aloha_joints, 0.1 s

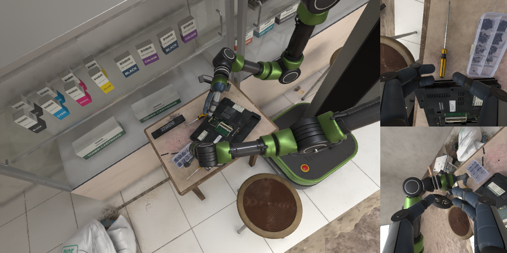R joints 21 -2 129 82 -70 101, 558 -193 899, 75 43 -50, -12 -65 -75, 32, tips 0 -25 146, 12 24 147, -12 24 147. L joints -25 45 49 34 -73 119, 672 -115 684, 0 0 -100, 15 -99 0, 30, tips 0 24 129, 12 -23 131, -12 -23 130. Torso joints 417. Camera 734 207 1608, -10 -48 -87, -84 51 -18
[-0.430, 0.790, 0.853, 0.596, -1.273, 2.076, 0.23, 0.000, 0.024, 0.129, 0.012, -0.023, 0.131, -0.012, -0.023, 0.130, 0.364, -0.037, 2.255, 1.436, -1.226, 1.769, 0.25, 0.000, -0.025, 0.146, 0.012, 0.024, 0.147, -0.012, 0.024, 0.147, 0.417]

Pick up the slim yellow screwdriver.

[-0.431, 0.791, 0.851, 0.596, -1.271, 2.075, 0.23, 0.000, 0.024, 0.130, 0.012, -0.023, 0.131, -0.012, -0.022, 0.130, 0.365, -0.040, 2.254, 1.437, -1.227, 1.767, 0.26, 0.000, -0.025, 0.145, 0.012, 0.024, 0.147, -0.012, 0.024, 0.147, 0.417]
